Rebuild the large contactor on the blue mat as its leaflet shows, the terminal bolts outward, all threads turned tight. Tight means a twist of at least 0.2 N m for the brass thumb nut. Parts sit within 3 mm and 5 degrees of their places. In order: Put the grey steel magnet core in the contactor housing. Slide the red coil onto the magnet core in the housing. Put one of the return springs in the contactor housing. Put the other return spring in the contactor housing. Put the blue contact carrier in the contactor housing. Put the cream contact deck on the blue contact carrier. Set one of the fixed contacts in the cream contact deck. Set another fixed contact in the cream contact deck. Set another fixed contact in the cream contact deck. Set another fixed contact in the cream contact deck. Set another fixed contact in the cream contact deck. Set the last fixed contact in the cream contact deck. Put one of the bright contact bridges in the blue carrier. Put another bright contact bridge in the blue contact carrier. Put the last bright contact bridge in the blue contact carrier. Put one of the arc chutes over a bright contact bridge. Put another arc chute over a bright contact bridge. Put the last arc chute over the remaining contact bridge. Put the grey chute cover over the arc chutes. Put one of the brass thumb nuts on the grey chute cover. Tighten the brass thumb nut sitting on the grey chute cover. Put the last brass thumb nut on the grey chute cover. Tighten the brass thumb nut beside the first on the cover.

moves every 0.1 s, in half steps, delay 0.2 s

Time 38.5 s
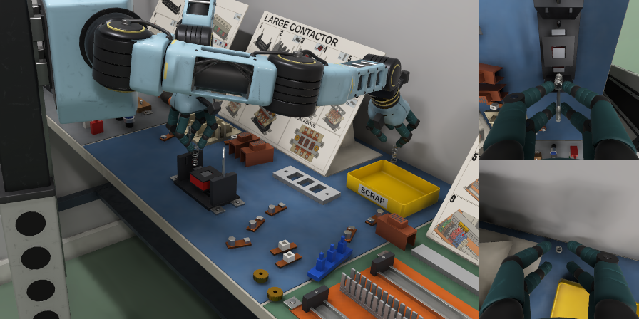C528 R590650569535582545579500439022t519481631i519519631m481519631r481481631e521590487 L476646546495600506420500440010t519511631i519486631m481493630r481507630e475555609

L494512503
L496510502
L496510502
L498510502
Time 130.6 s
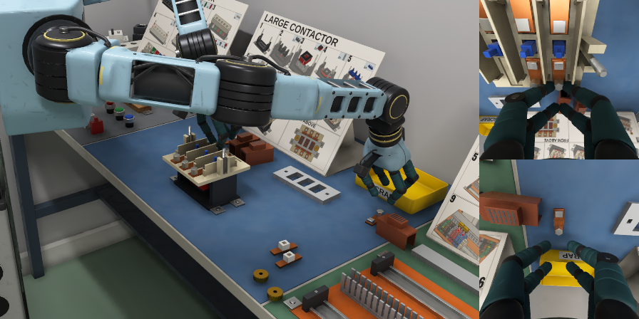C528 R576655516521595522429500570022t519481631i519519631m481518631r481481631e501585463 L493646551523596517440500580009t519512631i519487631m481494629r481507629e456568610

R496540500
R496550500
R496546500500502500500
R498530500
hold
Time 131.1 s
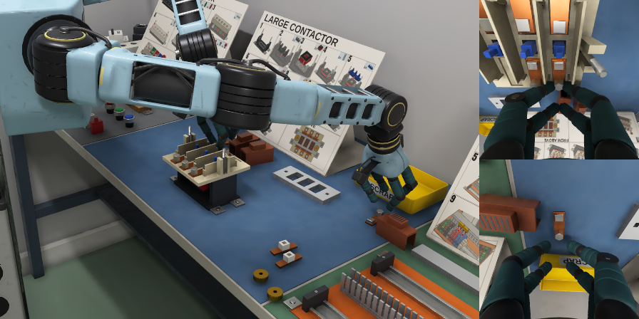C528 R576661516522595522429500571022t519481631i519519631m481518631r481481631e501588465 L493646551523596517440500580009t519512631i519487631m481494629r481507629e456568610

R496504500
hold
hold
hold
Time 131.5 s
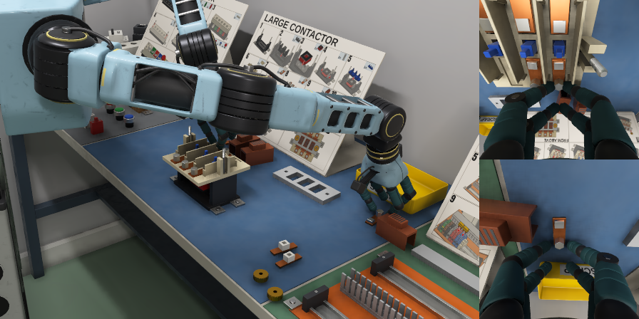C528 R576664515522595522430500571022t519481631i519519631m481518631r481481631e501589465 L493646551523596517440500580009t519512631i519487631m481494629r481507629e456568610

Rt500506500i500495500m500495500r500505500 Lt500497499i500504498m500501499r500499499
R496500500 L496498500t500501500i500499500m500501500r500501500
Rt500506500i500495500m500495500r500505500 Lt500502500i500498500m500498500r500502500
Rt500504500i500495500m500495500r500505500 L496496500t500503500i500497500m500496500r500503500
Rt500504499i500495499m500495499r500504499 L498486500
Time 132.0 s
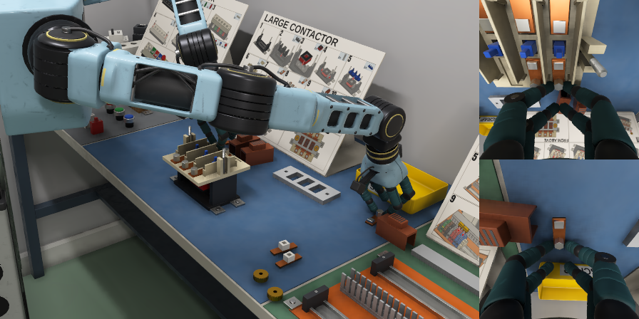C528 R576664515522595522430500571013t519486632i519515631m481514631r481485631e501589465 L493646551523596517440500580012t519513631i519485631m481494629r481509629e456568610

Rt500508496i500488495m500489495r500511495 L498474504t500502500i500499500m500495500r500502500
Rt500512494i500483492m500484492r500516492 L500456516500490498500i500501500m500495501r500503501
R496494500t500509496i500486494m500490495r500511495 L500448534502474498500i500501500m500495501r500504501
R496482502r500507498 L504468570504444496500m500496501r500504501e485480524
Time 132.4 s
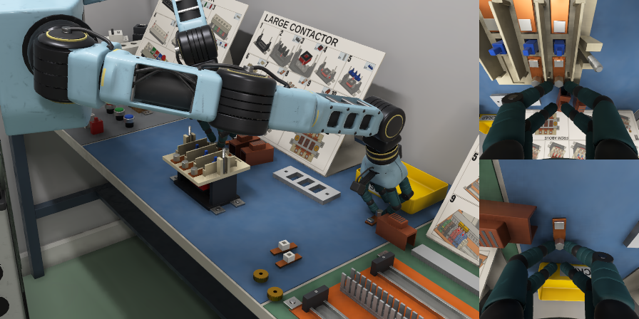C528 R576664515522595522430500571008t519489631i519513631m481507629r481492629e501589465 L493644551523596517440500580016t519515631i519484631m481489629r481511629e456568610

R494462503 L510502604507416495500m500497501r500503501e484492532
R483428506t500509497i500486494m500493497r500507497 L514534631509396495500r500502501
R465400510498502502500 L517550643511386495500
R430390520498504504500t500508497i500487495m500494498r500506497 L515556647512384497500
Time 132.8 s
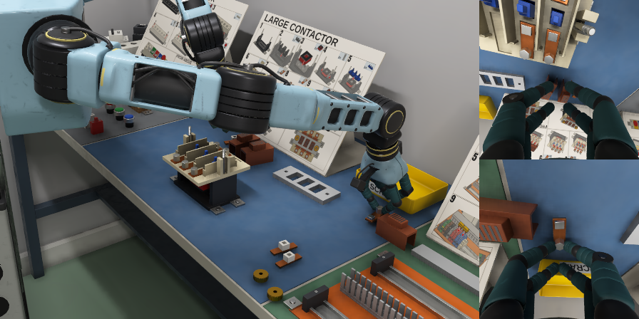C528 R576660516522595522430500571008t519489631i519513631m481506628r481494629e501587464 L494641565517595527414500552015t519516631i519484631m481485631r481515630e453565615

R393398531501506508500i500488495m500495498r500505498e483430440 L515558643512388497500
R362422539501506510500t500507497i500489495m500496498r500504498e479442438 L511556628512400499500
R342446545501506512500t500506498i500490496r500503499 L509552606510418499500
R332464548499508512500m500497499r500502499 L505546572508444501500
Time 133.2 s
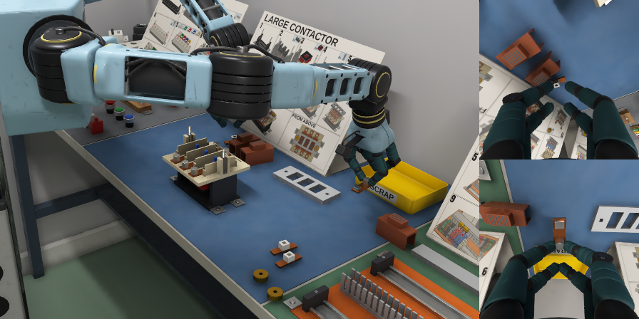C528 R563644520521595522432498573008t519489631i519513631m481506629r481494629e498577454 L497650587497593537400500494015t519516631i519484631m481484631r481515631e451570620

R329472551500508514500i500491496 L503540542504468500500
R327476551502508514500t500506498i500491497m500498499r500502499 L500528520
R327476549502508514500t500505498r500502499 L499514508502494498500
R327478549502508514500i500492497m500498499r500501499e498478504
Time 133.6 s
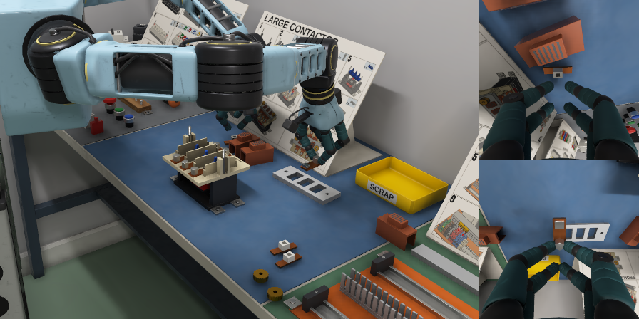C528 R538639528516596521435494576008t519489631i519513631m481506629r481493629e496572448 L498657596487592538405500469015t519516631i519484631m481484631r481515631e452575621

R334482548501508512500e504480516
R356504541501506512500m500499499e507484523 L498500500500500500500
R387526532501506510500m500498499e511502525
R426542521i500491496r500502499e511510523
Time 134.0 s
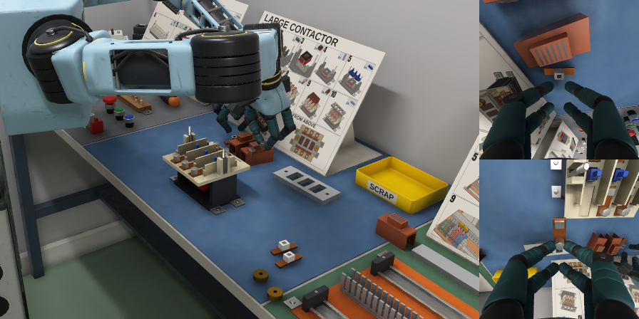C528 R512637535512597521439490579008t519489631i519513631m481506629r481492629e496569449 L498657597488591539405500468015t519516631i519484631m481484631r481515631e452575621

R459544511t500506498i500490496m500497499r500503499
R480532504
Ri500490496m500496499r500504499
hold
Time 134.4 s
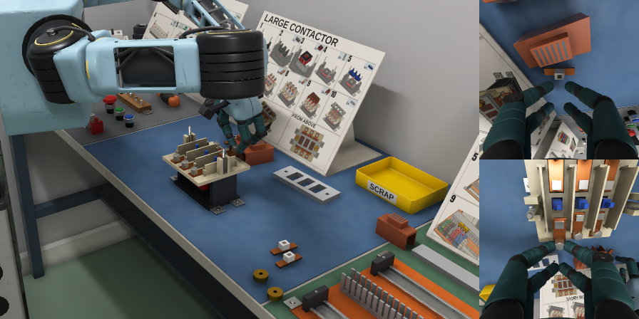C528 R503643537509597521441488580008t519489631i519513631m481506629r481493628e497570452 L498658597487591538405500468015t519516631i519484631m481484631r481515631e452576621

Rm500497499r500503499
Ri500491497m500498499r500502499
Rt500505498i500492497m500499499r500501499
hold
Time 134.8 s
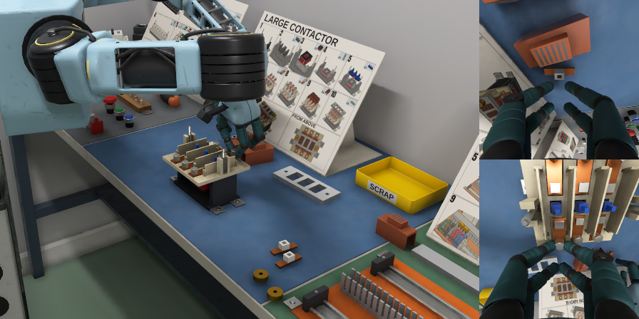C528 R503644537509597521441488580008t519489631i519513631m481506629r481493629e497571452 L498658597487591538405500468015t519516631i519484631m481484631r481515631e452576621

Rm500499500r500501500
R498500500
R500504500498498502500m500498499r500502499
R500508500
R500510500
R498508500
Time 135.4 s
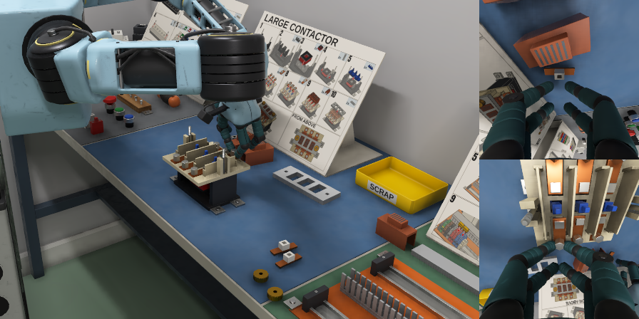C528 R503645537508597521440488579008t519489631i519513631m481506629r481493629e497571452 L498658597487591538405500468015t519516631i519484631m481484631r481515631e452576621

R498506498
R498504498
R500504500i500491496
R502502500
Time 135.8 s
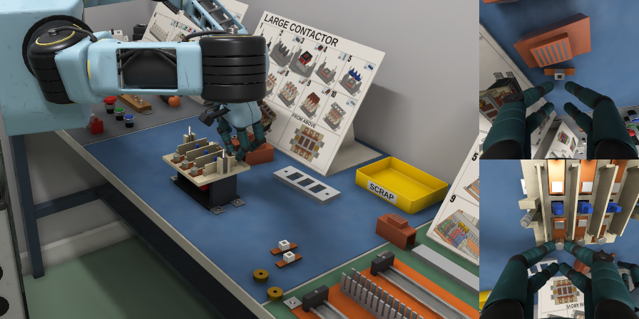C528 R503646537508597521440488579008t519489631i519513631m481506629r481493629e497572452 L498658597487591538405500468015t519516631i519484631m481484631r481515631e452576621

R504500502
R502500502499500494500t500506498m500497499r500503499
R498500500498500484500i500490497
R492500501497500476500
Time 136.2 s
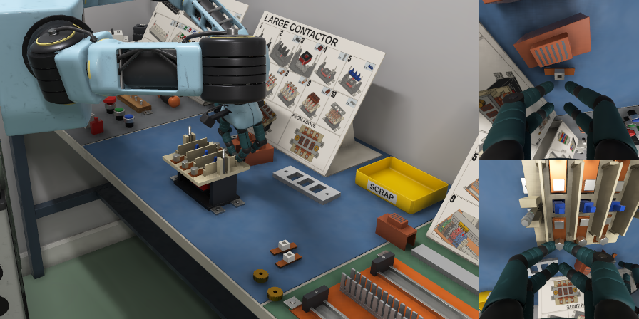C528 R504646537508597521440488579008t519489631i519513631m481506629r481493629e497572452 L498658597487591538405500468015t519516631i519484631m481484631r481515631e452576621

R488498501496500470500
R488498501497500474500i500490496
R492500501496500484500t500505498i500491496m500498499r500502499
R494500501495500495500i500492497m500499500r500501500
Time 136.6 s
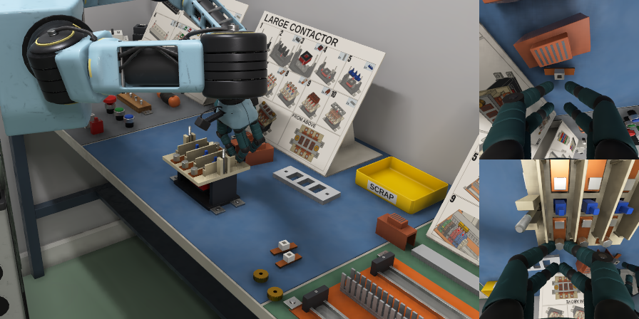C528 R503647538521596519439498579008t519489631i519513631m481506629r481493629e498571454 L498658597487591538405500468015t519516631i519484631m481484631r481515631e452576621

Rt500504498i500493497
hold
Rm500499500r500501500
Rt500505498i500492497m500499499
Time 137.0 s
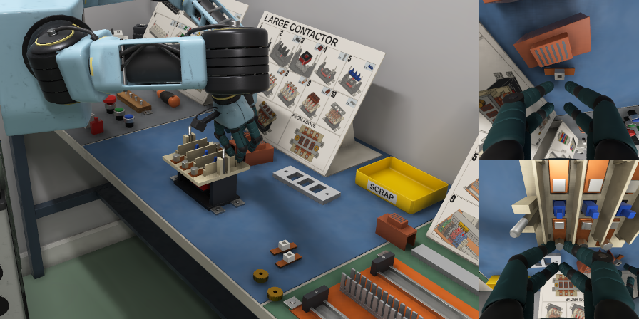C528 R503647538523596517439500579009t519488631i519513631m481507629r481492629e498570456 L498658597487591538405500468015t519516631i519484631m481484631r481515631e452576621

Rt500506498i500491496m500497498r500503498
Ri500490496
Rr500504498
Rt500507498i500489496m500496499
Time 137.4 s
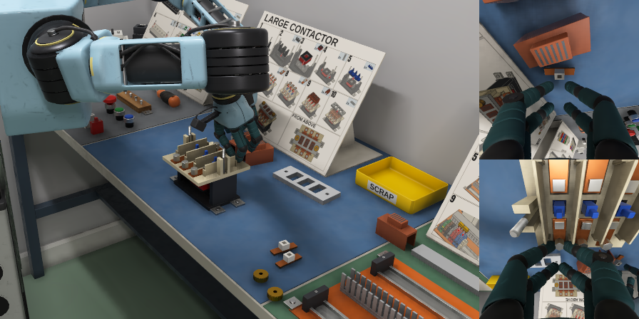C528 R503647538523596517439501579008t519488631i519513631m481506629r481493629e498570456 L498658597487591538405500468015t519516631i519484631m481484631r481515631e452576621

R498500498t500508497m500495498r500505498
Ri500488495
Rt500507497i500489495m500496498r500504498
Rt500506498i500490496m500497499r500503499
hold
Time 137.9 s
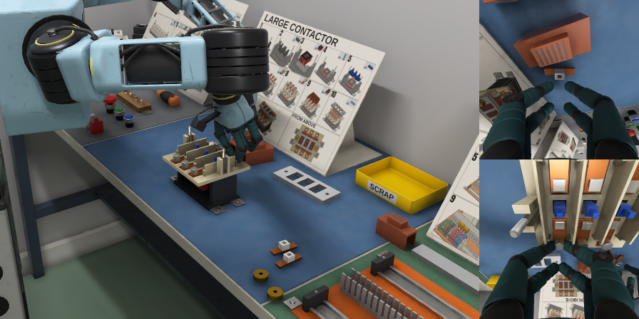C528 R503647538523596517439501579008t519489631i519513631m481506629r481493629e498570456 L498658597487591538405500468015t519516631i519484631m481484631r481515631e452576621

Rm500498499
Rr500503499
Rt500505498i500491497m500498499r500502499 Lt500505500i500495500m500495500r500505500
L498504500
Ri500492497m500499499 L498510500
L498520498
L498524498500498500500
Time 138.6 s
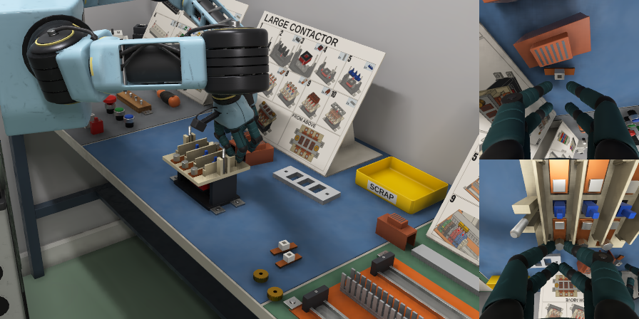C528 R503647537523596517439501579008t519489631i519513631m481506629r481493629e498570456 L498658597487591538405500468023t519520631i519481631m481481631r481519631e452576621

Ri500491496m500498499 L498524498
Ri500490496m500497499r500503499 L498520498
Rt500506498
hold
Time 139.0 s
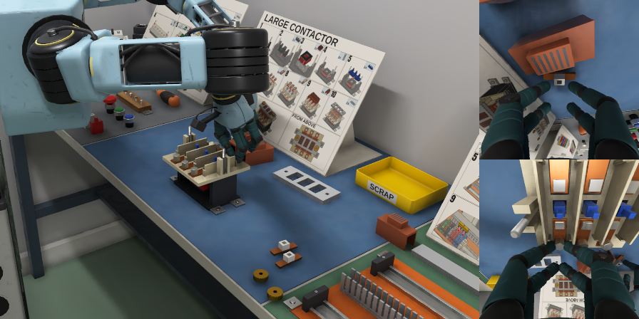C528 R503647537523596517439501579008t519489631i519513631m481507629r481493629e498570456 L498661597487591538405500468025t519521631i519480631m481480631r481520631e452578620

Rm500497499
L498500500
hold
hold
Rt500503499i500495498m500499499r500501499 L498500500t500495500i500505500m500509500r500496500
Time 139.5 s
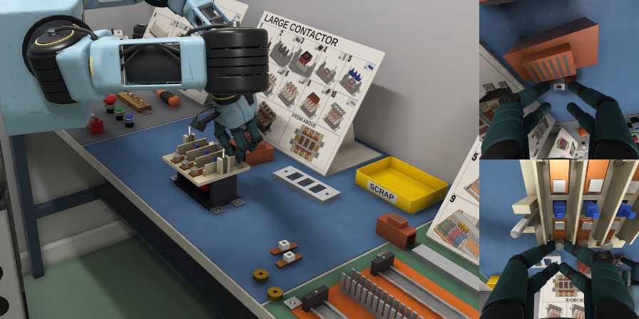C528 R503647537523596517439501579008t519489631i519513631m481506629r481493629e498570456 L498663597487591538405500468025t519521631i519480631m481480631r481520631e453579620

Rt500499500i500500501m500501500r500501500
Rt500498500i500502500m500502500r500498500 Lt500495500m500504500r500496500
R498498500t500497500i500503500m500503500r500497500 Lt500495500i500505500m500504500r500496500
R498488500 Lt500495500i500505500r500496500
R500472500m500502500 L498500500t500499500i500502500r500496500
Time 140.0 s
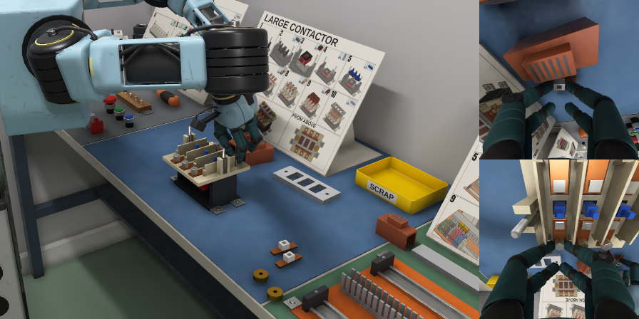C528 R503647537523596517439501579012t519487631i519515631m481508629r481492629e498570456 L498663596487591538405500468015t519515631i519484631m481486631r481516631e453579620

R500444496500496500500t500498500i500499500m500504501r500497501 Lt500497499i500505498m500504499r500497499
R502424486500490500500i500499500m500505502r500496502e482466470 L498498500t500490495i500515493m500513494r500487494
R515422454502464498500t500499500r500495502 L498486498t500484492i500524488m500521488r500479489
R526440416504434498500m500504502 L496466496t500484492m500519489
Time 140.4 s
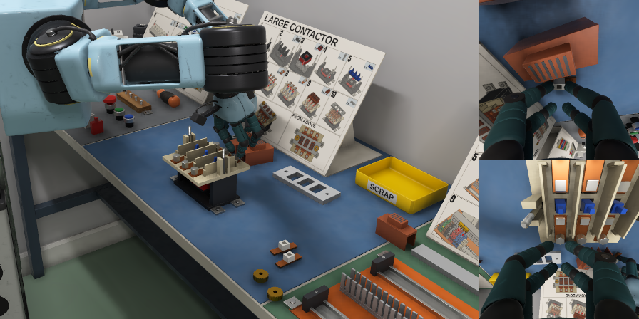C528 R503640537523596518438500578015t519484631i519516631m481512629r481489629e497568453 L498663597487591538405500468012t519514631i519486631m481492630r481511630e453579620

R539484385505410495500 L494430485500498500500t500489496i500517493m500509496r500492496
R545528366507396495500 L490400467500496500500t500494498i500512495m500503499r500497499
R548564359510390497500m500501500 L482384436502490500500t500493498i500514494m500505498r500495498
R548580361510388497500 L473388405502484500500t500490496i500517493m500508496r500492497
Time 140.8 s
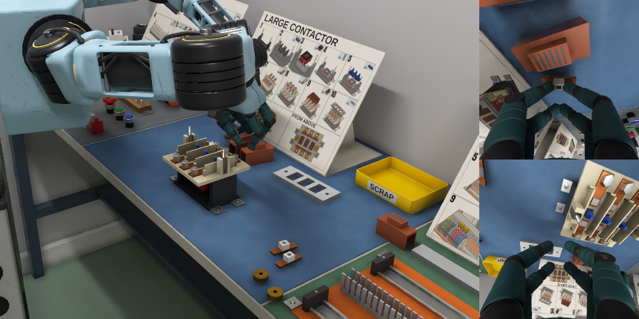C528 R509635522515595528412500548015t519484631i519516631m481515631r481485631e486571432 L498655595487592538406500467011t519513630i519486631m481495628r481507628e452574621

R548584363510390497500 L465408373500480502500t500488495i500519491m500510494r500490495e524458435
R547582368510394497500 L460430354500476502500t500487494i500520490m500512493r500488494
R542574382510404499500 L457446342500474502500t500486494i500522489m500514493r500487493
R534564399508416499500 L454454336500474500500t500485493i500524487m500515491r500485491
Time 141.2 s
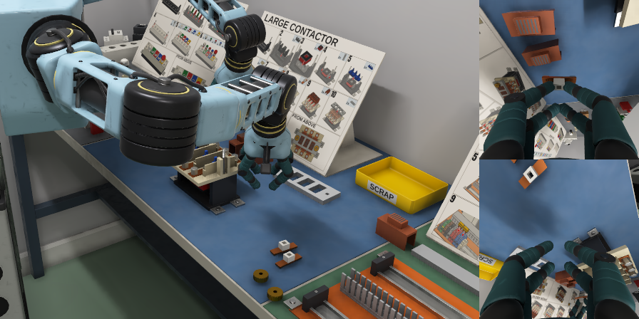C528 R516648501496593537400499491015t519484631i519516631m481516631r481485631e474580420 L493639578484591537409501458011t519513630i519486631m481495628r481507628e454567613

R526548426506436499500 L452456334500474500500
R516532448504454500500 L453464340498474500500m500515491
R509516471 L457486362498476500500t500484493i500525487m500516491r500485492
R502508486500486498500 L465514389498482500500
